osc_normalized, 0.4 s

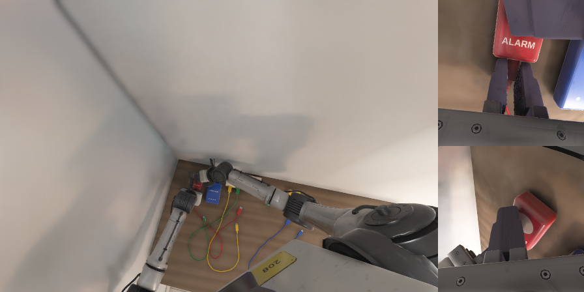R 399 -9 39, 31 64 -70, -16 -69 -71, 0. L 347 35 23, 22 -20 -95, -67 -74 0, 12. Base. Head -29 69. Camera 209 -27 895, 32 -17 -93, -48 -88 0

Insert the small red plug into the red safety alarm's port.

[0.006, 0.002, 0.007, 0.000, 0.000, 0.000, 1.00, 0.000, 0.000, 0.000, 0.000, 0.000, 0.000, 0.54, 0.000, 0.000, 0.000, 0.000, 0.000]
